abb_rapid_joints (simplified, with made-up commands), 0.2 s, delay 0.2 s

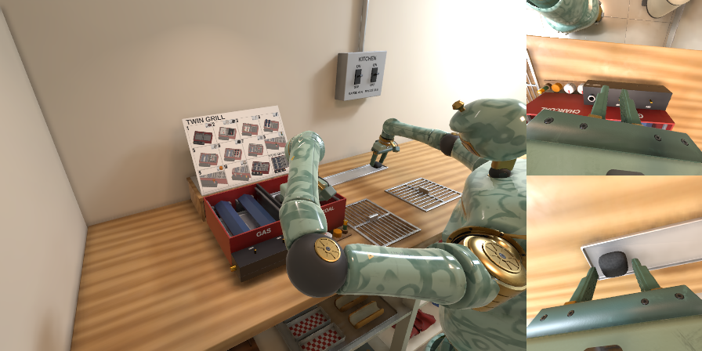R joints 104 61 -86 48 114 -94 34, 616 -607 34, 23 -7 -97, 32 95 0, 61. L joints 127 55 -87 109 158 -132 77, 479 263 180, 0 -1 -100, 48 88 -1, 21. Torso joints 192. Base. Camera 142 755 606, 63 -65 -43, -73 -68 -4
T_ROB_R: MoveAbsJ [104.2,60.8,-85.5,48.2,114.1,-93.6,33.9], v10, fine, tool0;
T_ROB_R: g_MoveTo 61.1;
T_ROB_L: MoveAbsJ [126.9,54.9,-87.1,108.7,157.7,-132.3,76.7], v10, fine, tool0;
T_ROB_L: g_MoveTo 21.1;
Set_torso [192.3];
Set_base [0.0,0.0,0.0];

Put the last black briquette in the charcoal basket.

T_ROB_R: MoveAbsJ [103.3,60.8,-85.5,48.5,113.3,-92.1,33.5], v20, fine, tool0;
T_ROB_R: g_MoveTo 25.6;
